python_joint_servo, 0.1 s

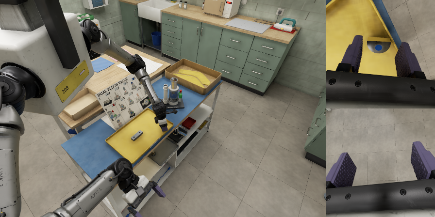R joints 56 57 -99 120 -2 -84 -69, 472 -313 324, 75 -34 -57, -41 -91 0, 94. L joints 25 41 -73 83 31 -55 -104, 400 285 61, 18 6 -98, 35 -94 1, 56. Torso joints 612. Base. Camera 552 -516 1012, -14 71 -69, 98 19 0
right.servo_j([0.979, 0.988, -1.731, 2.103, -0.037, -1.461, -1.204])
right.gripper.move(0.094)
left.servo_j([0.439, 0.718, -1.273, 1.451, 0.535, -0.959, -1.818])
left.gripper.move(0.056)
torso.move(0.612)
base.move(0.000, 0.000, 0.000)

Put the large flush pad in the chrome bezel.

left.servo_j([0.438, 0.719, -1.273, 1.456, 0.528, -0.962, -1.812])
